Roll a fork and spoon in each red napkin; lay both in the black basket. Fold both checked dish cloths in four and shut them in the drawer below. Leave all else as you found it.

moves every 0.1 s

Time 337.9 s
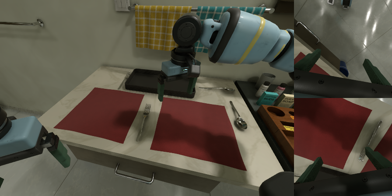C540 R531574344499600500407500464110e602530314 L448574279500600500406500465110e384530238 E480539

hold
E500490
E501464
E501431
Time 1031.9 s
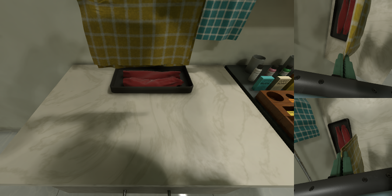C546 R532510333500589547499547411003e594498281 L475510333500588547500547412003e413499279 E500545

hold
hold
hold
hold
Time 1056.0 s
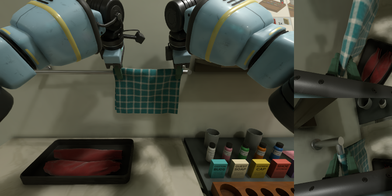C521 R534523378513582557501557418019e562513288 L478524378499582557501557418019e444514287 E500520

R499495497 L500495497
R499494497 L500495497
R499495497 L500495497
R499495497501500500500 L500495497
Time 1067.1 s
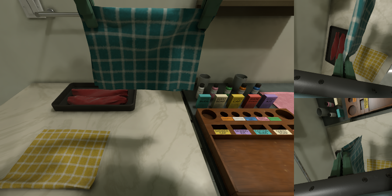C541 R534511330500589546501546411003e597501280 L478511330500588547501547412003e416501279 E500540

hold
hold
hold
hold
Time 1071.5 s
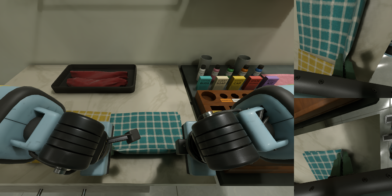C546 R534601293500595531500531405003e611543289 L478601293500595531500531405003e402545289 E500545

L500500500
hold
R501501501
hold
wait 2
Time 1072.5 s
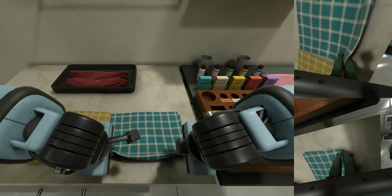C546 R535601293500595531500531405008e611543288 L478601293500595531500531405008e402545289 E500545

R500500499500500500508 L500499499500500500508
hold
hold
R500499500
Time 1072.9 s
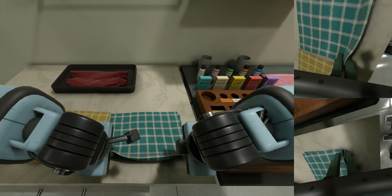C546 R535601293500595531500531405016e611543288 L478601293500595531500531405008e402544289 E500545

hold
hold
R500500498498500500503 L500500498498500500503
R500500494495500500500 L500500494495500500500
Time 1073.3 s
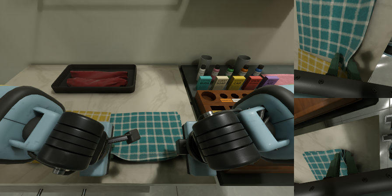C546 R535601293500595530500530405019e611543288 L478601293500595530500530405019e402544289 E500545

R500500491494500500503 L500500491494500500503
R500499490493500500500 L500499490493500500500
R500499490493500500500 L500498490493500500500e499496500
R500498490493500500500 L500498490493500500500
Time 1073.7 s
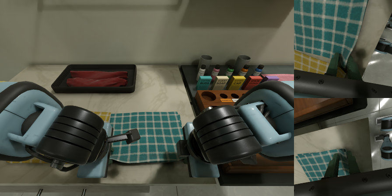C546 R535600288500598521500521402022e611543288 L478600289500598521501521402022e402544288 E500545

R500497490493500500500 L499497490493500500500
R500496490493500500500 L500496490493500500500
R500492493494500500503 L500492492494500500503
R500483498495500500500 L500483497495500500500
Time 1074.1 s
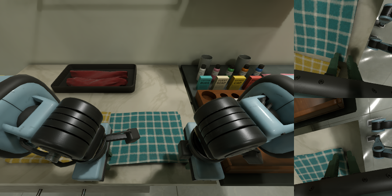C546 R535597284500599511500511401022e612542288 L478598284500599511500511401025e402542288 E500545

R500477501495500500504 L500476501495500500500
R500475502495500500500e500482498 L500474503495500500500
R500480502496500500500e499487499 L500481502496500500500
Re499495500 L500491500e500494499
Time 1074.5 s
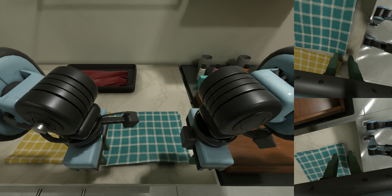C546 R535587285500600504500504400026e612535287 L478587285501600504501504400025e401537288 E500545

R500498500
hold
hold
hold
hold
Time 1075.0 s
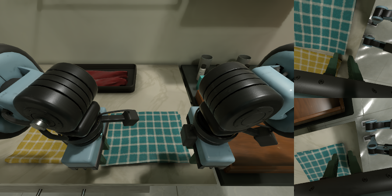C546 R535587285500600503500503400026e612536287 L478587285501600503501503400025e401537287 E500545

B499501500
B496504500
B492508500
B487513500
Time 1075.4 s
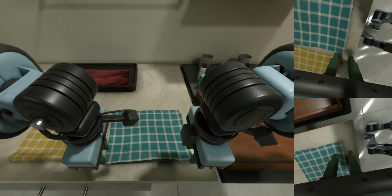C546 R535587285499600503500503400026e613536288 L478587285500600503501503400025e402537288 E500545

B482517500
B478521500
B475525500
L499500500 B472528500
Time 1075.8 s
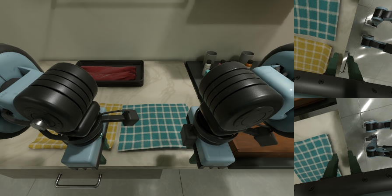C546 R535587285499600503500503400026e613536289 L478587285500600503501503400025e402537289 E500545

B469530500
B466533500
B464535500
B463536500
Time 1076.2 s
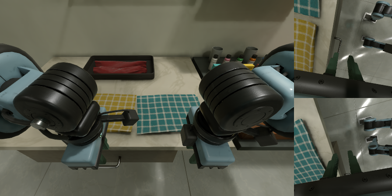C546 R535587285500600503500503400026e614536289 L478587285501600503501503400025e403537290 E500545

B462537500
B461538500
B461538500
B462537500
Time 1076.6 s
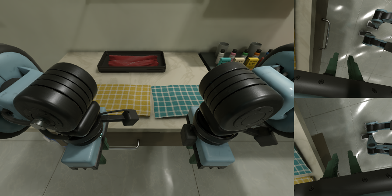C546 R535587285500600503500503400026e614536290 L478587285501600504501503400025e403537290 E500545

B464535500
B465534500
B467533500
B470530500
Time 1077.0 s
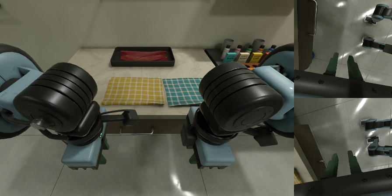C546 R535587285500600504500504400026e614536289 L478587285501600504501504400025e403537289 E500545

B473526500
B476523500
B479520500
B484516500
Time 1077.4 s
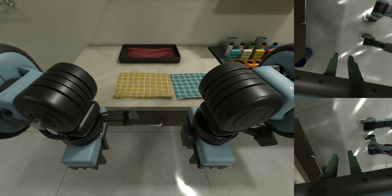C546 R535587285500600504500504400026e613536288 L478587285501600504501504400025e402537289 E500545

B489511500
B493506500
hold
hold
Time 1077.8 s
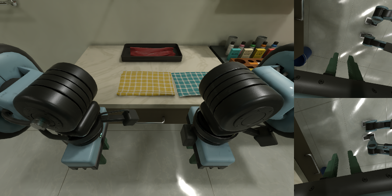C546 R535587285500600504500504400026e612536287 L478587285501600504500504400025e401537288 E500545

hold
hold
hold
hold
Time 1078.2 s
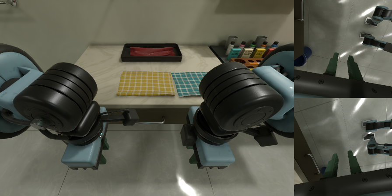C546 R535587285500600503500503400026e612536287 L478587285501600503501503400025e401537288 E500545

R496505506505500500500 L491497502500507500504
R492510512509500500503 L482494505499515500506
R490512513510500500500 L478493506499517500500
R491512514511500500500 L479493506499517501500
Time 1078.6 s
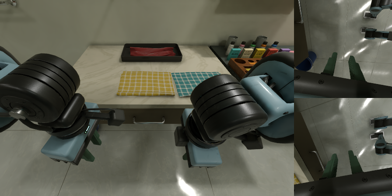C546 R531591290500599516500516401029e609537289 L471585287501600503480503402031e395537283 E500545

R491511514511500500500 L479493506499517501500
R491511513511500500500 L479493506499517501505
R491511513511500500500 L479492506500517500500
R491511514511500500503 L480492506500517500500
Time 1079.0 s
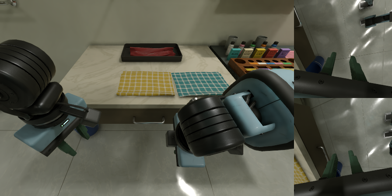C546 R528596296500595532500532405031e604539292 L462582290501600502455502410036e387538277 E500545

R491511514511500500500 L479493506499518501500e485497485
R491511513511500500500 L479494506499517501504
R491510513511500500500 L479493506499517501500
R491510514511500500500 L480493505499517500500
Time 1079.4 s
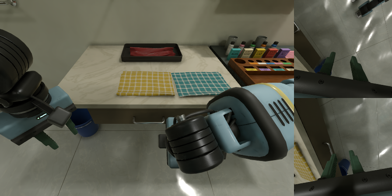C546 R523601302500588547500547412032e599542294 L452579292500600500434500425040e380537270 E500545

R491513516511500500500 L482494504500517500500
R490514517511500500500 L484495503500517500500
R490514518511500500500e487507505 L485496503500517501500
R490515518512500500503 L485497502500517501500
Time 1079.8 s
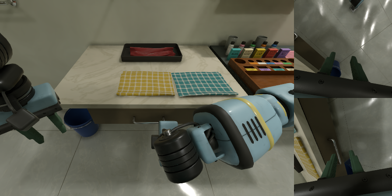C546 R519607309500579561500561421033e593546296 L445576293500600500417500445040e376538265 E500545

R489515519512500500500 L485496502500518500500
R489514519512500500500 L484496502500518500500
R490514518511500500500 L485497502500517500500
R490514517511499500500 L485497502500516500500e493498488
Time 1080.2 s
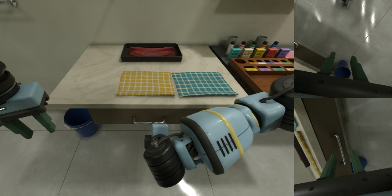C546 R515613317500567574500574433035e586551298 L438575294500600500405500469040e373539260 E500545

R490514518512499500500 L485496502500517500500
R490514518512500501500 L485496502500517500500
R490514517511500501500 L485496502500517500500
R491513516510500500500 L486497501500516500500
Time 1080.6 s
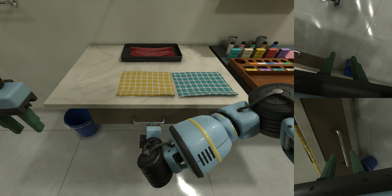C546 R510620325500553584500585447035e579557298 L432573295500600500400500494040e370539255 E500545

R494508510507500500500 L491498500500510500500
hold
hold
hold
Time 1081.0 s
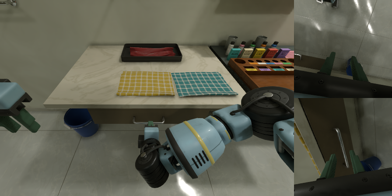C546 R509621327500550587500587450035e576560298 L430573295501600500400501500040e369540253 E500545

hold
R499509515500500500493e498498501
R499516529
R499513524
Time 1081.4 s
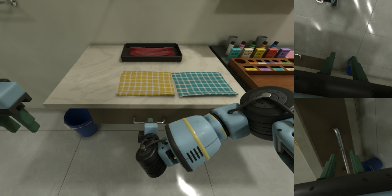C546 R509625335500550587500587450035e576560298 L430573295500600500400500500040e369540253 E500545

R499508513
R499505508
R500504507
R500503504
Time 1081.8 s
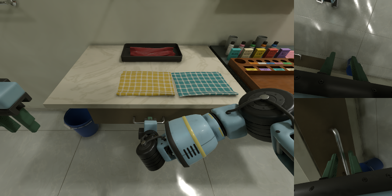C546 R509627338500550587500587450028e576561298 L430573295500600500400500500040e369540253 E500545

hold
hold
R500500500500500500472
hold
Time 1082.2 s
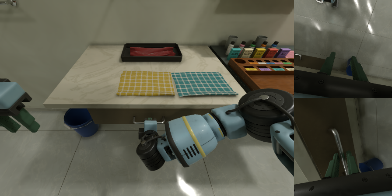C546 R509627338499550587500587450012e576561298 L430573295500600500400500500040e369540253 E500545

hold
hold
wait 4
R500500498
R500500495
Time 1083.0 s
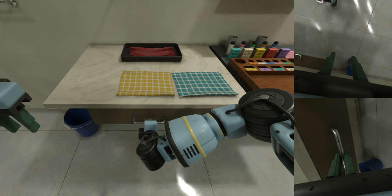C546 R509627338499550587501587450010e576561298 L430573295500600500400500500040e369540253 E500545

R500500491
R500500486
R500500482
R500500480
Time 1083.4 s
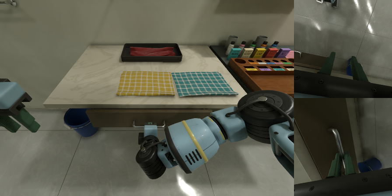C546 R509627332499550587501587450010e576562297 L430573295500600500400500500040e369540253 E500545

R500500479
R500500479
R500500479
R500500478
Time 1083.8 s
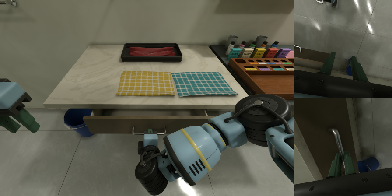C546 R509627323499550587501587450010e575565297 L430573295500600500400500500040e369540253 E500545

R500500478
R500500479
R500500480
R500500479
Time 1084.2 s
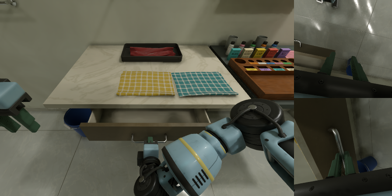C546 R509627314499550587501587450010e573568296 L430573295500600500400500500040e369540253 E500545

R500500479
R500500478
R501500479
R501500479
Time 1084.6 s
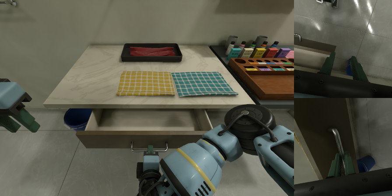C546 R509627305500550587501587451010e571572295 L430573295501600500400501500040e369540253 E500545

R501500479
R500500479
R500500479
R500500478
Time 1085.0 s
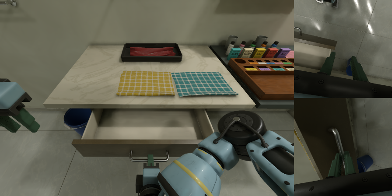C546 R509627296500550587501587450010e568576293 L430573295500600500400500500040e369540253 E500545

R500500479
R500500480
R500500480
R499500481
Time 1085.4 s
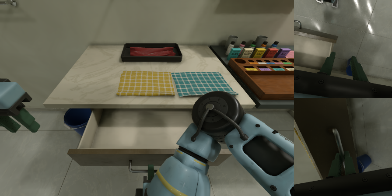C546 R509627287500550587500587450010e547560295 L430573295500600500400500500040e369540253 E500545

R499500485e472485494
hold
hold
hold
hold
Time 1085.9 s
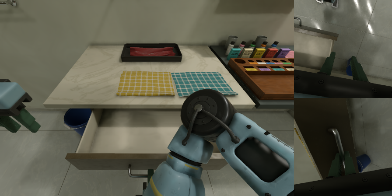C546 R509628285500550587501587450010e540557293 L430573295500600500400500500040e369540253 E500545

B498500500
B496500500
B494500500
B491500500
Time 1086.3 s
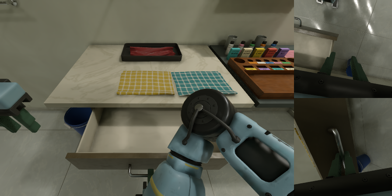C546 R509628285500550587501587450010e540557294 L430573295500600500400500500040e369540254 E500545

L500500500 B489500500
B488500500
B487500500
B486500500
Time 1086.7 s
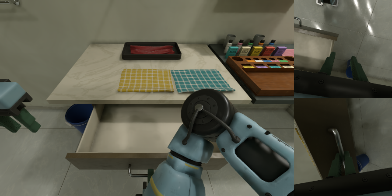C546 R509628285500550587501587450010e540557294 L430573295500600500400500500040e369540254 E500545

B485500500
B484500500
B484500500
B485500500
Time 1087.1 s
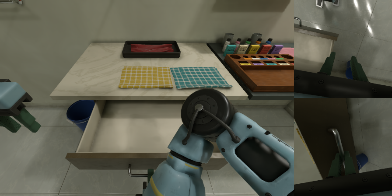C546 R509628285500550587501587450010e540557294 L430573295500600500400500500040e369540254 E500545

B486500500
B486500500
B487500500
B489500499
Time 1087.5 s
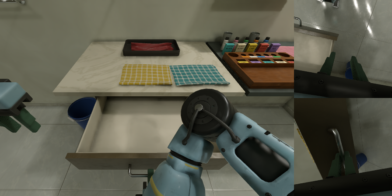C546 R509628285500550587501587450010e540557294 L430573295500600500400500500040e369540254 E500545

B491500499
R500500499 B493500500
B495500500
hold
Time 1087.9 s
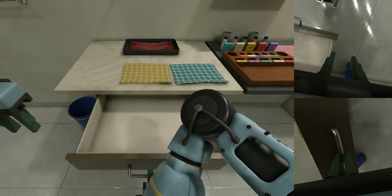C546 R509628285500550587501587450010e540557294 L430573295500600500400500500040e369540254 E500545

hold
hold
R500500501500500500510
R500500501500500500518
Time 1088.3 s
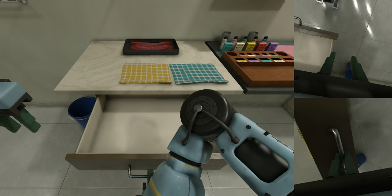C546 R509628285500550587501587450018e540557293 L430573295500600500400500500040e369540254 E500545

R500500501500500501500
R500500499498500501500
R500497495494500501500
R500493490489500500500
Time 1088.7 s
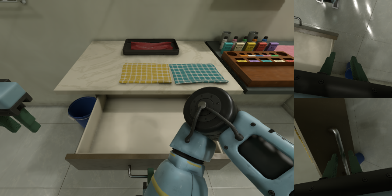C546 R509627283499555583500583445028e541556294 L430573295500600500400500500040e369540254 E500545

R500491487487500500500
R500490488486500500500e515486506
R500487493487500500500
R500483498488500500500
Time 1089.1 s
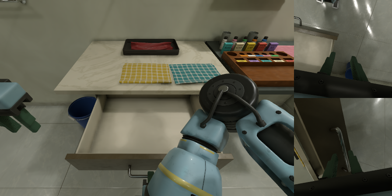C546 R509621279500571571500571429028e548551297 L430573295501600500400501500040e369540254 E500545

R500481500489500500500e520473506
R500480501489500500504e516465503
R500478505492500500500e518467502
R500476510495500500504
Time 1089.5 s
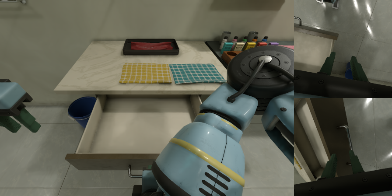C546 R509612280500580560500560420036e557538298 L430573295501600500400501500040e369540254 E500545

R500475513496500500500
R501476513496501500500
R504480513495505503500
R506484513492510505500
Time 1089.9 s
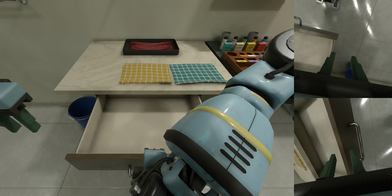C546 R510602286500584554494554416036e568530298 L430573295501600500400501500040e369540254 E500545

R508486514490513506500
R508486514491513506503
R508486514491513507500
R508486513490513506503
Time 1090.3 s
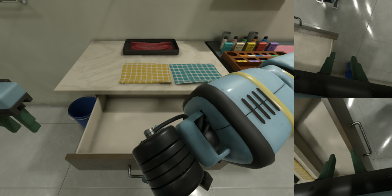C546 R513596292501591541473539412040e582529297 L430573295501600500400501500040e369540254 E500545

R507486513490513506500
R508486513491513506500e523497494
R510489511493514505500e518496494
R512492508495516503500
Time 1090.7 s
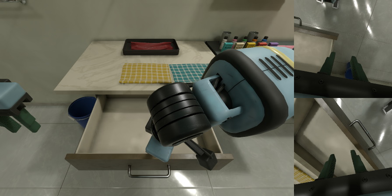C546 R517590297501596529452525416039e591528295 L430573295500600500400500500040e369539253 E500545

R513494507496517503500
R513494506496516503500
R513494506496516502500
R513493506496516502500
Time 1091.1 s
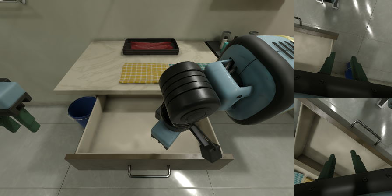C546 R523587300503597522431518430039e597528293 L430573295500600500400500500040e369540254 E500545

R513493506496516502500
R513493507496516502500
R513493507496517502500
R513494506496517503500
